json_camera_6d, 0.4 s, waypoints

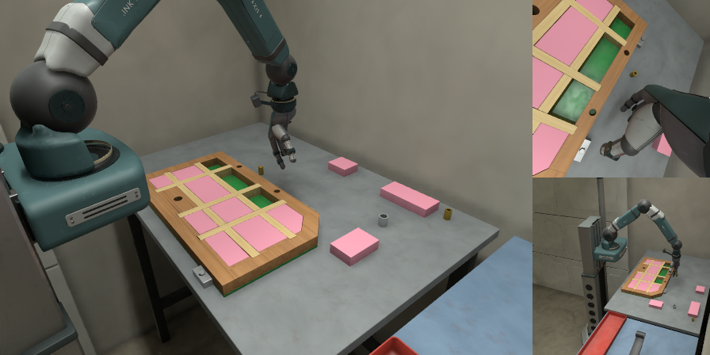R 55 -43 958, 30 95 -8, -26 16 95, 48, tips 15 4 124, 15 89 125, 7 44 74. Base. Camera 524, -5 -88 -48
{"arm": {"position": [0.055, -0.043, 0.958], "rotation": [-0.920, 0.263, -0.292, -0.256, 0.163, 0.953], "gripper": 0.048, "thumb": [0.015, 0.004, 0.124], "index": [0.015, 0.089, 0.125], "middle": [0.007, 0.044, 0.074]}, "base": [0.000, 0.000, 0.000]}

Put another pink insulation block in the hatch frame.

{"arm": {"position": [0.134, -0.075, 1.009], "rotation": [-0.938, 0.084, 0.338, 0.327, -0.118, 0.938], "gripper": 0.048, "thumb": [0.016, 0.004, 0.124], "index": [0.015, 0.089, 0.125], "middle": [0.007, 0.044, 0.073]}, "base": [0.000, 0.000, 0.000]}
